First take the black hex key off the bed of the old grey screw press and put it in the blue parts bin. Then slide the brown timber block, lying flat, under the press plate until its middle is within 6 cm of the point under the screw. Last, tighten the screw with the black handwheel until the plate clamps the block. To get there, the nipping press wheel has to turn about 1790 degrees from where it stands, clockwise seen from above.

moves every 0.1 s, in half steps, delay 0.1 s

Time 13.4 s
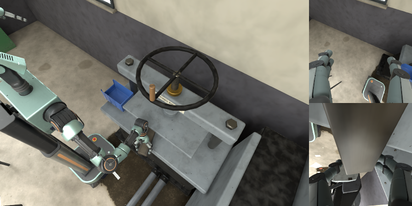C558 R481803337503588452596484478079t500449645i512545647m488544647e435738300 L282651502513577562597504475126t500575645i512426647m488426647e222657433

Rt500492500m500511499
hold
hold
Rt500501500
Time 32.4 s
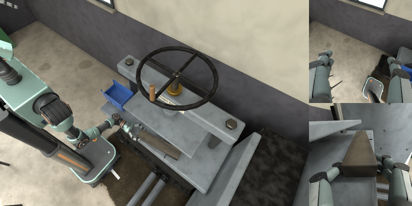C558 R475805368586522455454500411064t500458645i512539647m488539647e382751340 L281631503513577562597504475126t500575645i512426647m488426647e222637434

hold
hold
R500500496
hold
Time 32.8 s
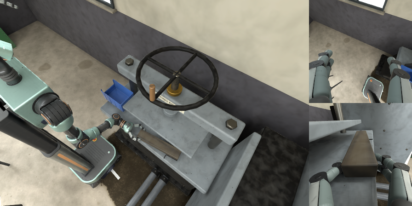C558 R475805367586522454453500412064t500458645i512539647m488539647e382751340 L281631503513577562597504475126t500575645i512426647m488426647e222637434

hold
hold
R499500495500490500500
R497500494500478500500
R496500491500470500500
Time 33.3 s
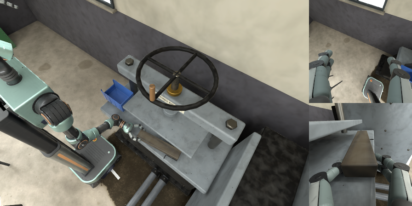C558 R475805367587522456455500411064t500458645i512539647m488539647e381751339 L282631503513577562597504475126t500575645i512426647m488426647e222637434

R496500491502468501500
R496502491502468501500
R497502489500470500500
R497502489501470498500
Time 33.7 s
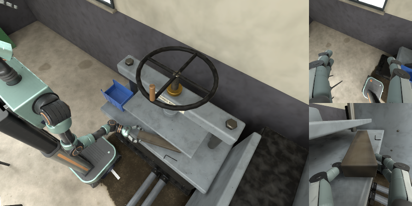C558 R474805366595523477477500403064t500458645i512539647m488539646e376749328 L281631502513577562597504475126t500575645i512426647m488426647e222637434

R495502488500468500500
R495500488500468500500
R495500485500468500500
R495502485500468500500
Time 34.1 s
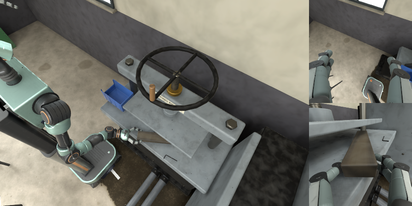C558 R473805364597522497497500400064t500458645i512539647m488538646e374746317 L281631503513577562597504475126t500575645i512426647m488426647e222637434

R495500488500470500500
R496502491500480500500
hold
hold
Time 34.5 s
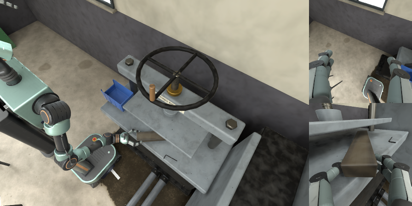C558 R472805362597522513513500401064t500458645i512539647m488539646e375742308 L281631502513577562597504475126t500575645i512426647m488426647e222637434

hold
Rt500529494i500478497m500479497
Rt500512502i500490501m500492502
Rt500493505i500509503m500512504
Rt500475502i500527501m500530501
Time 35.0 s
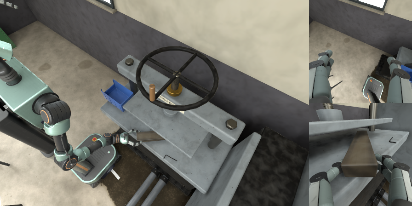C558 R472805362597522513514500401064t500458646i512540647m488540647e375742308 L281631502513577562597504475126t500575645i512426647m488426647e222637434

Rt500469498i500532498m500528499
hold
R502498501t500488497i500513497m500511497
R500498500t500495499m500507498
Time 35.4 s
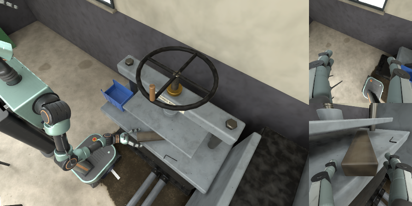C558 R472805362597522514514500401121t500430647i512569648m488567649e375742307 L281631502513577562597504475126t500575645i512426647m488426647e222637434

Rt500498500
Rt500498500
R478484498t500509500i500492500m500492500
R438454498503500499500t500512500i500488500m500488500
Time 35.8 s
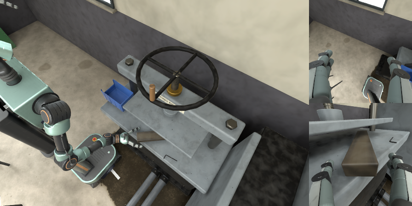C558 R472805362597522514514500401126t500425646i512574647m488574647e375742307 L281631502513577562597504475126t500575645i512426647m488426647e222637434

R424452479498492499500t500510499i500489500m500489500
R444480449485476498500t500508498i500490499m500490499
R478512427473460498500t500506499i500489499m500490499
R506526420466450499500t500506500i500489500m500489500
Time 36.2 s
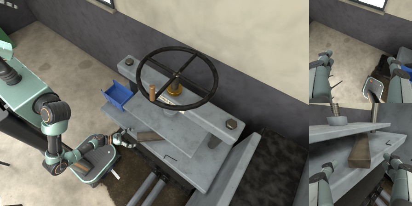C558 R460798360596522517518498402108t500436646i512562647m488561647e366734298 L281631503513577562597504475126t500575645i512426647m488426647e222637434

R526528420463444499500t500507500i500488500m500488500
R539526426463442499500t500507500i500487496m500488496
R553522434463442499500t500508500i500488492m500488492
R567514442464442497500t500508500i500487485m500487485
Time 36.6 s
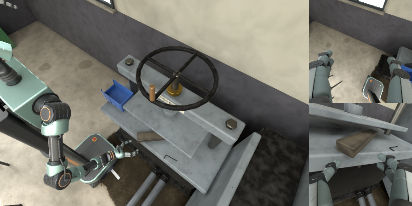C558 R463804342581531549557472423083t500446645i512546646m488546646e385720280 L282631502513577562597504475126t500575645i512426647m488426647e222637434

R580508447461442495500t500509498i500488488m500488488
R585502455461444495500t500509494i500489492m500489492
R589496460460448497500t500509491i500489497m500490497
R586492465460452497500t500511487i500493499m500494499
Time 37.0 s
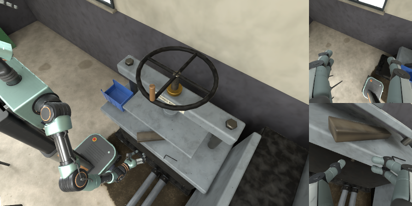C558 R478806331557546569581454464056t500456643i512530632m488530632e409710277 L281631502513577562597504475126t500575645i512426647m488426647e222637434

R582488472462454498500t500511489i500495500m500494500
R575486475462456498500t500509493i500495500m500495500
R565486480463462499500t500507497m500495500
R560488485464464497500t500506500
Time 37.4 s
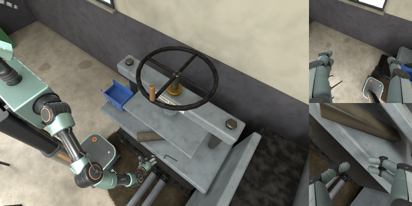C558 R495804324533565568585448507035t500470630i512522631m488522631e426704283 L282631502513577562597504475126t500575645i512426647m488426647e222637434

R554488488464468497500t500505500
R553488489463470499500
R549488492465470500500t500505498i500497498m500497498
R545490494464472502500t500501500i500499500m500499500
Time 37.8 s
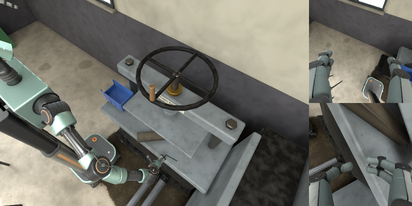C558 R507802321519581556579454540026t500476629i512519631m488519631e435704289 L282631502513577562597504475126t500575645i512426647m488426647e222637434

R541490497462474501500t500504499i500497499m500497499
R541488497461474500500t500502501i500501501m500501501
R540486496461474500500
R540484496458476501500
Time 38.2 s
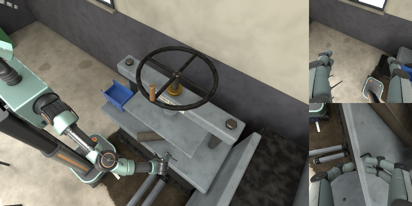C558 R517800320509593536569468565021t500479629i512517630m488517630e441708299 L282631502513577562597504475126t500575645i512426647m488426647e222637434

R536484498457476502500
R534484501457476502500m500501500
R524486503466482503500
R513492501481490500500
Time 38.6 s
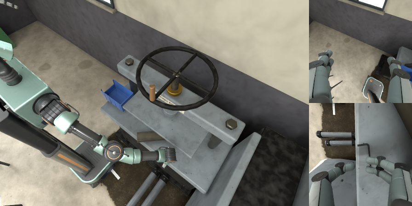C558 R524798319504599512558488581021t500480629i512519631m488518631e448711312 L282631502513577562597504475126t500575645i512426647m488426647e222637434

R501496498
hold
hold
R498498499500500500500
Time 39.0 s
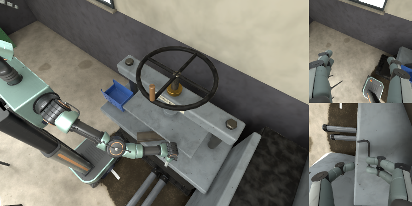C558 R526797319503600500552499585022t500480630i512519631m488519631e449712316 L282631503513577562597504475126t500575645i512426647m488426647e222637434

hold
hold
R498504499e501508498 L497504501e500504496
R498516499e501520498 L497516498e500516496
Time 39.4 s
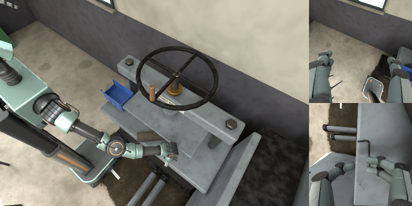C558 R526797319503600500552499585022t500480630i512519631m488519631e450712316 L282631502513577562597504475126t500575645i512426647m488426647e222637434

R498530499e500534500 L497532498e501532498
R498536499e500540500 L497538498e501538498
R498532499e501536498 L498534499e500534496
R500516500e501520498 L498518499e500518496
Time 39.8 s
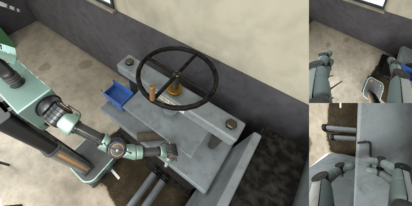C558 R526803319502600500552499585022t500480630i512519631m488519631e450718316 L282637502513577562597504475126t500575645i512426647m488426647e222643434

L497506498
hold
R497498498
hold
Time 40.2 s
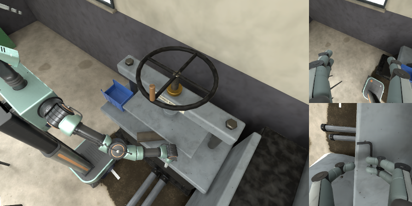C558 R526805319503600500552499585022t500480630i512519631m488519631e450721316 L282640502513577562597504475126t500575645i512426647m488426647e222645434

hold
R502502508
R508508521501496498500
R512512530500494496500
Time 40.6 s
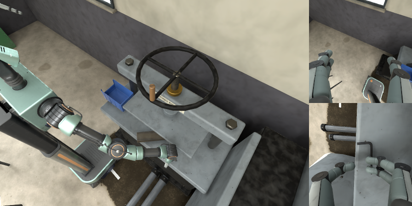C558 R526805319503600500553499585022t500480630i512519631m488519631e450721317 L282640502513577562597504475126t500575645i512426647m488426647e222645434

R511512532500494496500
R507514520
R501516510499498497500
R499516502497500498500 L497498498
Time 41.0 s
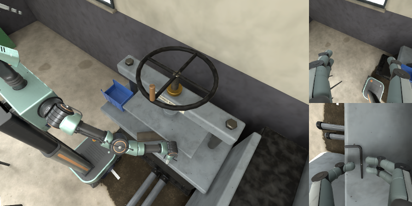C558 R529808325505600501549497587022t500480630i512519631m488519631e452722324 L282640502513577562597504475126t500575645i512426647m488426647e222645434

R498516499495500497500
R500512500
hold
hold
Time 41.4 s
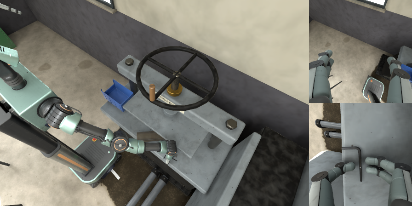C558 R529811326507600498549498587021t500480629i512518629m488519631e452722327 L281640502513577562597504475126t500575645i512426647m488426647e222645434

R498510499i500502502
hold
Ri500501502m500499500
Rt500504501i500497501m500495500
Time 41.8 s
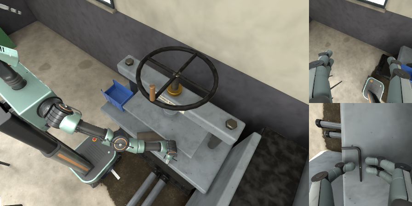C558 R529811326507600498549498587021t500480628i512518629m488519630e452722327 L281640503513577562597504475126t500575645i512426647m488426647e222645434

hold
Ri500497501m500495500
Rt500503501i500497501m500495500
Ri500497501m500495500
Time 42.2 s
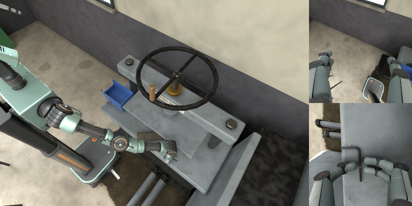C558 R529811326507600498549498587013t500484628i512515629m488514630e452722327 L281640503513577562597504475126t500575645i512426647m488426647e222645434

Rt500502501m500495500
Rt500502501i500497501m500495500
Rt500503502i500497502m500496501
Ri500497502m500496501
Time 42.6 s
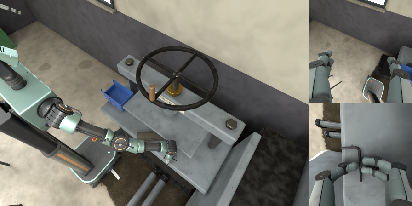C558 R529811326507600498549498587006t500487628i512512629m488508630e452722327 L281640503513577562597504475126t500575645i512426647m488426647e222645434

Rt500503501i500497501m500497500
Rt500499501i500497501m500499500
Ri500496501
Rt500499500i500501501
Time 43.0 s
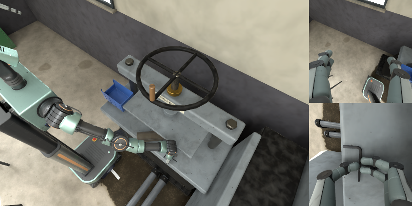C558 R529811326507600498549498587001t500489629i512508629m488506631e452722327 L281640503513577562597504475126t500575645i512426647m488426647e222645434

Rt500502500i500501501m500498499
Rt500503499m500497498
Ri500501501m500497499
R497504498i500500501
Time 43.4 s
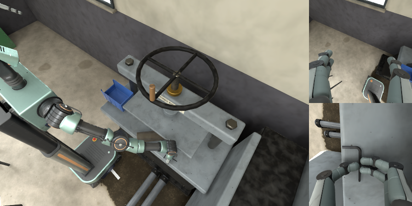C558 R529811326507600498549498587000t500489628i512508629m488505630e452722327 L281640503513577562597504475126t500575645i512426647m488426647e222645434

R497496498t500503499i500499500
R496488495t500504499i500498500m500496498
R494480494
R490474489t500505498m500495498
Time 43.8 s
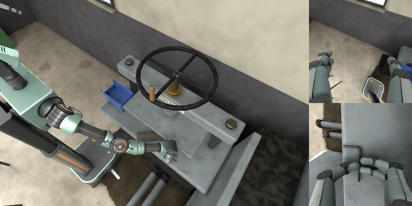C558 R529810325506600498549499587000t500490629i512508629m488505631e451723325 L282640502513577562597504475126t500575645i512426647m488426647e222645434

R486472485i500497499
R483464478t500505497
R479462473m500494497
R482472480
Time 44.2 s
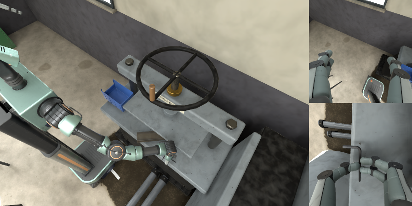C558 R526803322507600498549499587000t500490629i512507630m488505631e448722314 L282640502513577562597504475126t500575645i512426647m488426647e222645434

R489486491
hold
hold
R499500502
